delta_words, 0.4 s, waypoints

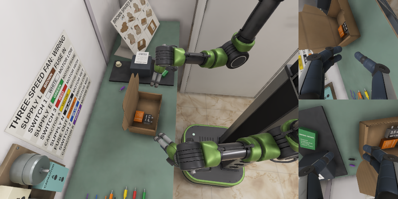R 9 728 579, -22 98 -3, -20 -7 -98, 70, tips 0 -44 146, 12 43 147, -12 43 147. L 24 718 229, -48 63 61, 41 78 -47, 29, tips 0 24 145, 12 -23 146, -12 -23 147. Base. Camera 1706, -3 85 53, 100 4 0

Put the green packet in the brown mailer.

R right 39 down 21 away 115 tipaway 8 cw 24 tipleft 9 open 1t500500500i500500500m500500500 L right 1 tipaway 0i500500500m500500500 B500500500
